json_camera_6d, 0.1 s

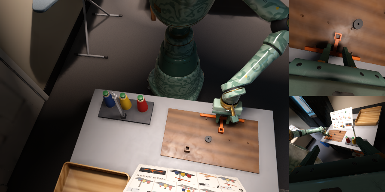R -213 -468 861, 49 87 -8, -87 49 9, 110. L 352 109 1000, 7 65 76, -97 -12 20, 34. Base. Camera 1020, -10 -48 -87
{"right": {"position": [-0.213, -0.468, 0.861], "rotation": [-0.121, -0.021, -0.992, -0.865, 0.493, 0.095], "gripper": 0.110}, "left": {"position": [0.352, 0.109, 1.000], "rotation": [-0.218, 0.754, -0.620, -0.973, -0.120, 0.197], "gripper": 0.034}, "base": [0.000, 0.000, 0.000]}

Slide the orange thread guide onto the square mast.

{"right": {"position": [-0.213, -0.468, 0.861], "rotation": [-0.121, -0.021, -0.992, -0.865, 0.493, 0.095], "gripper": 0.110}, "left": {"position": [0.353, 0.112, 1.003], "rotation": [-0.218, 0.754, -0.620, -0.973, -0.119, 0.197], "gripper": 0.034}, "base": [0.000, 0.000, 0.000]}
